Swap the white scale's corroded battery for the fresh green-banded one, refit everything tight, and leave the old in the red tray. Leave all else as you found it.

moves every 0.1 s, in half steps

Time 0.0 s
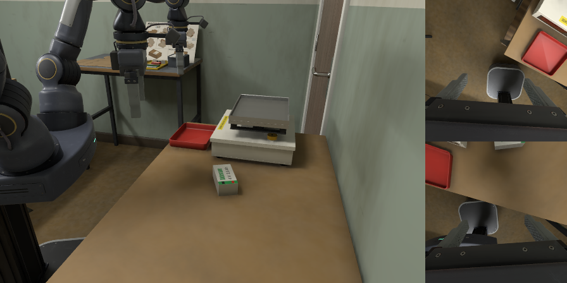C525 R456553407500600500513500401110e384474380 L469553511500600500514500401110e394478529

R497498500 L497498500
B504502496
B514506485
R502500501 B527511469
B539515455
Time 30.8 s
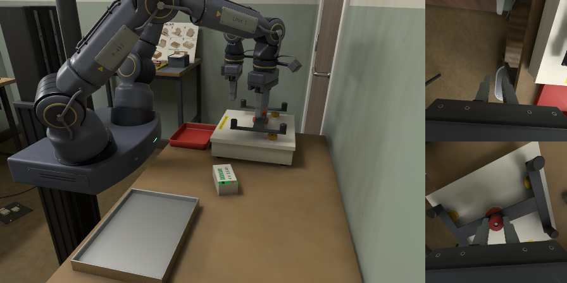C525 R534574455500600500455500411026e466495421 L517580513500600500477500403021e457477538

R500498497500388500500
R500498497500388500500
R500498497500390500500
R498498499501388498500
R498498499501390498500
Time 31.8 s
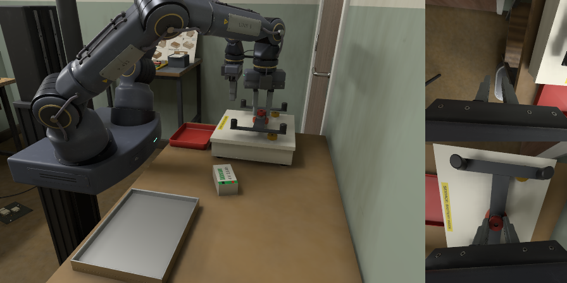C525 R534574455500600500600500496026e471502410 L517580513500600500477500403021e457477538

R498498499500390500500
R498498499500390500500
R498498499500388500500
R498498499500388500500
R497498497500396500510
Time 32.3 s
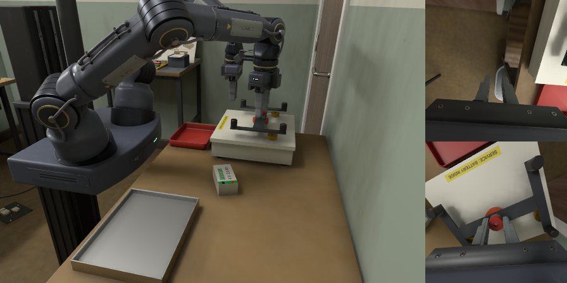C525 R534574455500600500546500589026e473506406 L517580513500600500477500403021e457477538

R497498497500432500500
R497498497500472500500
hold
R497500500
hold
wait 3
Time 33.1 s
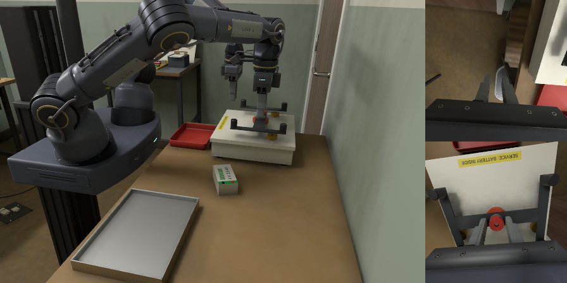C525 R534574454500600500527500596036e474507405 L517580512500600500477500403021e457477538

R498498499500546500500e500500503
R498498499500592500500
R497498500500610500500
R497498500500614500500
R497498500500612500500
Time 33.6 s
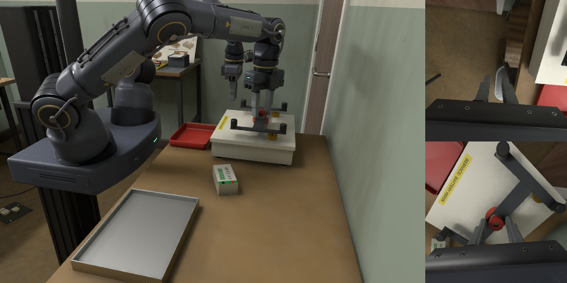C525 R534574454500600500590500543036e472504407 L517580513500600500477500403021e457477538

R498498499500610500500
R498498499500612500500
R498498499500610500500e494490513
R497498500500612500500
R497498500500610500500
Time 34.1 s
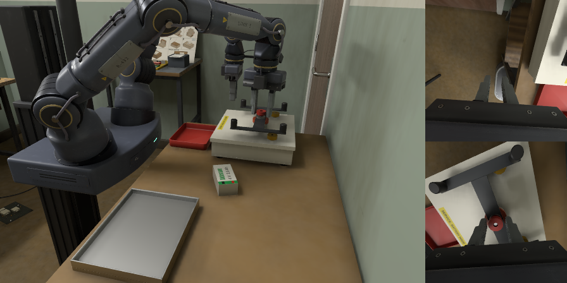C525 R534574454500600500588500452036e470500412 L517580512500600500477500403021e457477538

R496498499500608500500
R497500497500610500500
R498500499498610499500
R498498499498612499500
R498496499500610500500
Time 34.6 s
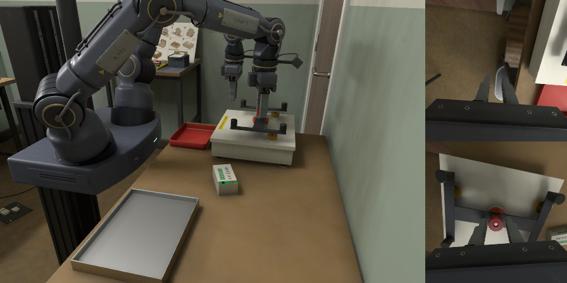C525 R534574455500600499503499400036e467496418 L517580513500600500477500403021e457477538

R498498499500612500500e494494516
R497498500500612500500
R496500499500610500500
R498498499501612498500
R498498499501610498500
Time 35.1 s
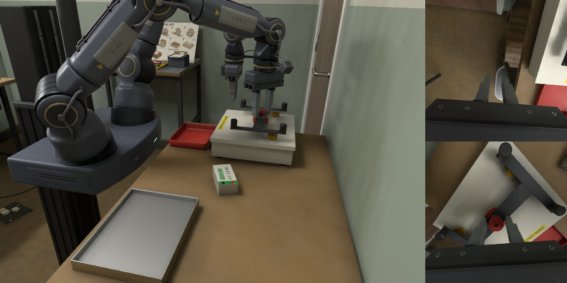C525 R534574454500600500410500456036e465494423 L517580513500600500477500403021e457477538

R498498499500612500500
R497500500500610500500
R497500500500610500500
R497498497500610500500
R497498497500612500500
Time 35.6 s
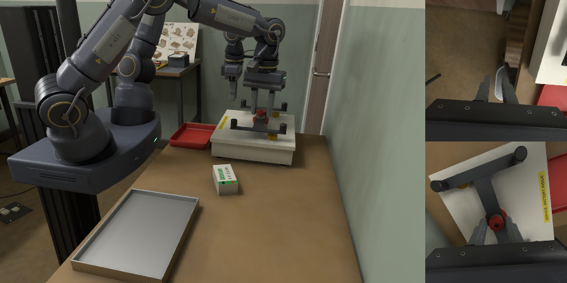C525 R534574454500600500417500556036e463493431 L517580513500600500477500403021e457477538

R497498500500606500464
R497498500500566500500
R498498499500526500500
hold
hold
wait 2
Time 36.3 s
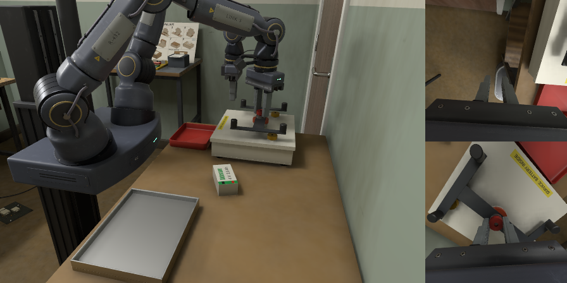C525 R534574455500600501446499584025e461492435 L517580513500600500477500403021e457477538

R497500497498454499500
R497500497498408499500e508504471
R497500497500390500500
R497500497500388500500
R497500497500388500500
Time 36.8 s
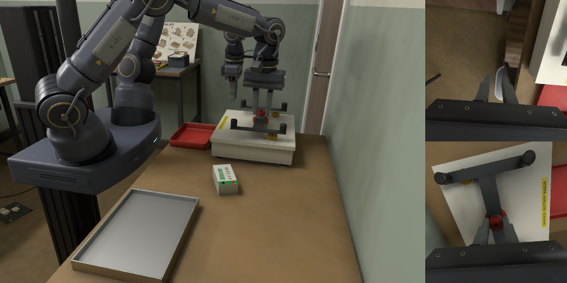C525 R534574455500600500406500535025e463493429 L517580513500600500477500403021e457477538

R497500497500388500500
R497500497500390500500
R498500496500388500500
R500500497500390500500
R500500497500390500500
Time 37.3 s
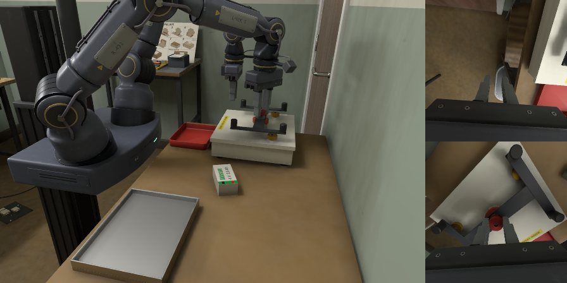C525 R534574455500600500430499428025e465495422 L517580513500600500477500403021e457477538

R500500497500390500500
R500500497500390500500
R500500497500388500500
R500500497500386500500
R498498499500390500500e512516473
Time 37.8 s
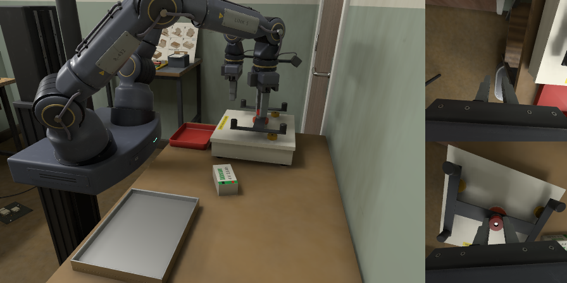C525 R534574455500600500517500401025e468497416 L517580513500600500477500403021e457477538

R498498499500390500500
R498498499500390500500
R498498499501390498500
R498498499501390498500
R498498499500390500500
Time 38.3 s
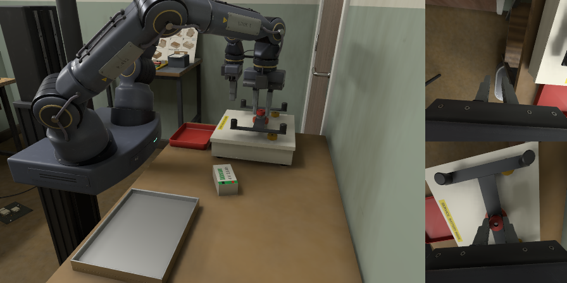C525 R534574455500600500597500475025e470501411 L517580513500600500477500403021e457477538

R498498499500390500500
R498498499501386498500
R498498499501388498500
R498498499500388500500e512522482
R498498499500390500500
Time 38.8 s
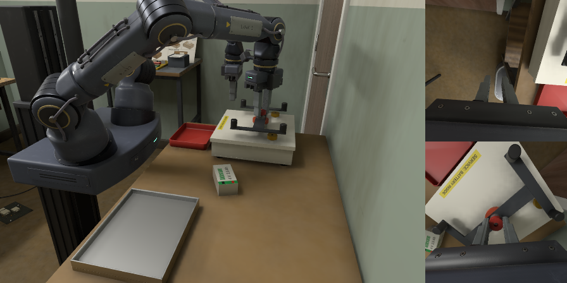C525 R534573455500600500571500571025e473505406 L517580513500600500477500403021e457477538

R498498499500396500511
R497498497500432500500
R497498497500474500500
hold
hold
